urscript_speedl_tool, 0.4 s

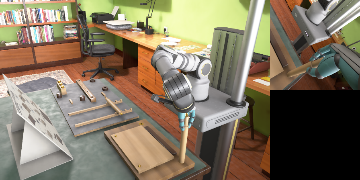R 173 433 643, 0 100 0, 64 0 76, 16, tips 13 24 104, 20 52 105, 5 53 105. Base. Camera 620, 0 42 91, 100 0 0

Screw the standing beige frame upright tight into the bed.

speedl(in_tool([0.000, 0.000, 0.000, 0.00, 0.00, 0.00]), a=5)
rq_move(183)
set_thumb([-0.001, -0.040, 0.009])
set_index([0.003, 0.025, 0.005])
set_middle([0.000, 0.024, 0.005])
set_base([0.000, 0.000, 0.000])
